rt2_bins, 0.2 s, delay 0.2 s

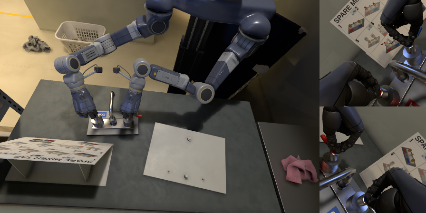R 511 -379 137, 0 2 -100, 75 66 1, 0, tips 15 42 124, 24 50 125, 6 50 124, -10 40 62, -21 39 56. L 463 -232 137, -1 0 -100, -99 12 1, 0, tips 15 -44 124, 24 -52 125, 7 -51 125, -10 -40 63, -21 -39 57. Base. Camera 805 -75 828, -52 -2 -85, -24 96 12

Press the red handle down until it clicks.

0 128 128 128 127 127 130 255 128 128 128 128 128 128 128 128 128 128 129 127 128 128 128 128 128 124 128 128 128 255 128 129 128 128 128 128 128 128 128 128 127 128 128 127 128 128 128 128
